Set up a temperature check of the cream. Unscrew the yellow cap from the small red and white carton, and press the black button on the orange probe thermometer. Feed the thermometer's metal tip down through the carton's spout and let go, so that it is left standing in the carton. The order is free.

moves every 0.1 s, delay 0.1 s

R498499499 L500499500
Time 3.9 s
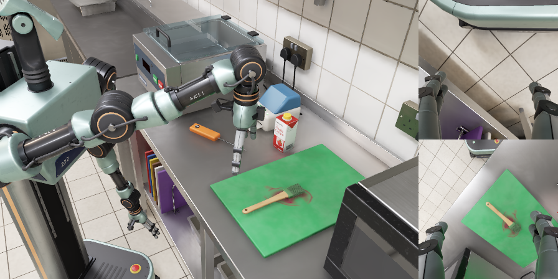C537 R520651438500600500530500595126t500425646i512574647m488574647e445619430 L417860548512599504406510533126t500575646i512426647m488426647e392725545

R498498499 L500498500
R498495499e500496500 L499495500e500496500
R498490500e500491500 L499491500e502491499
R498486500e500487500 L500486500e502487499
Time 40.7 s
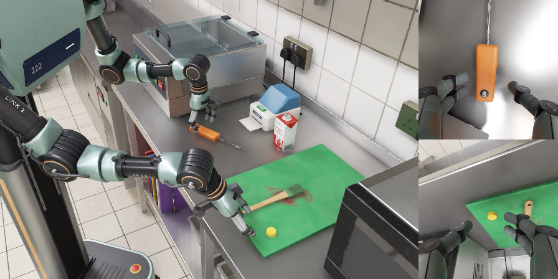C537 R522687411552585511478501598048t500467646i512532647m488532647e414641423 L494696534503599510439510421062t500540645i512461647m488461646e419650555

L504498501502499503500
L500499500501500501500
hold
hold
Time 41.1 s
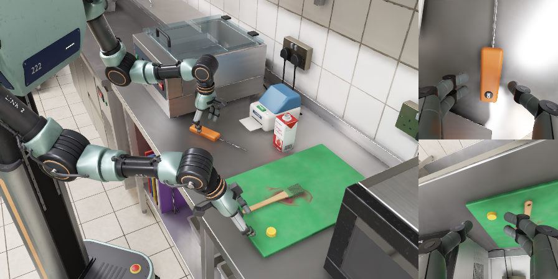C537 R522687411552585511478501598048t500467646i512532647m488532647e414641423 L495696535499599513440510421062t500540645i512461647m488461646e422650554

L499505500
L499512500500501500500
L499514500
L499513499t500496500i500504500m500504500
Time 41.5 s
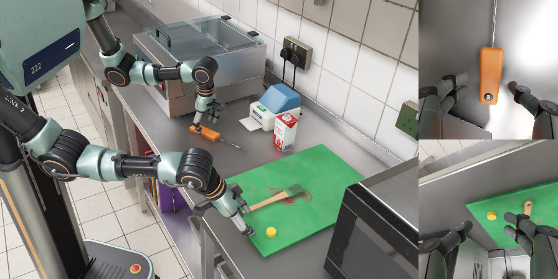C537 R522687411552585511478501598048t500467646i512532647m488532647e414641423 L495699535499599513439510421062t500540645i512461647m488461646e421650553

L499510499t500495500
L498507500t500497500i500503500m500503500
Lt500494499i500505499m500505499
L499500500t500500501i500501500m500501500
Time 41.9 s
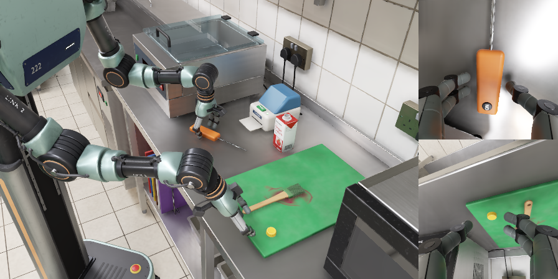C537 R522687411552585511478501598048t500467646i512532647m488532647e414641423 L495703535499599513439509421055t500536645i512464647m488464646e420651552

Lt500501500
Lt500493501i500507501m500507501
Lt500488499i500512500m500511500
Lt500488500i500512500m500512500
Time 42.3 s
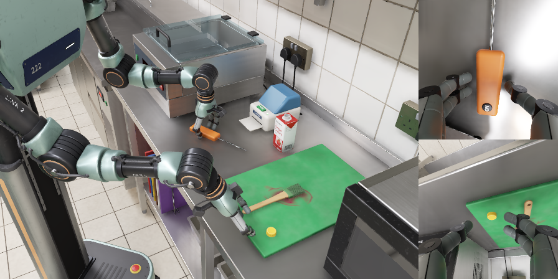C537 R522687411552585511478501598048t500467646i512532647m488532647e414641423 L495704535499599513439510421047t500532646i512468647m488468647e420651552

Lt500492500i500511500m500512500
Lt500494498i500504499m500503499
Lt500484494i500510496m500509497
Lt500475489i500517493m500516494
Lm500517494
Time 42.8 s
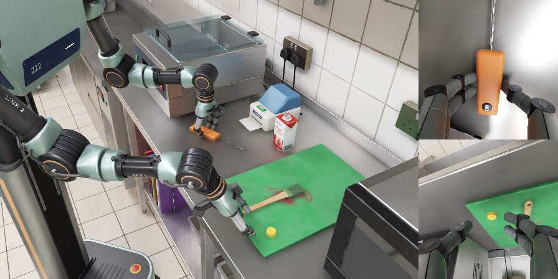C537 R522687411552585511478501598048t500467646i512532647m488532647e414641423 L495704535499599513439510421036t500527646i512474647m488474647e420651552

L499495500t500475490i500521493m500520493
L499487500m500520494
L500478500501501499500
L503473500502503499500
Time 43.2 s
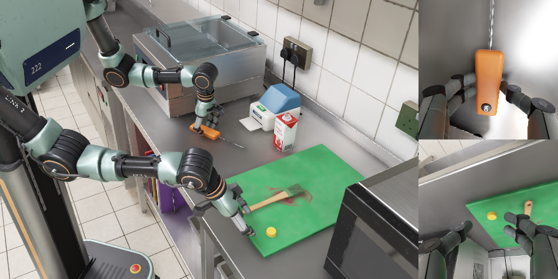C537 R522687411552585511478501598048t500467646i512532647m488532647e414641423 L495700535499599513439510421034t500525645i512474646m488474646e421650553

L507473499505507498500
L512475499509510497500
L515477499511512497500
L518477499512513497500
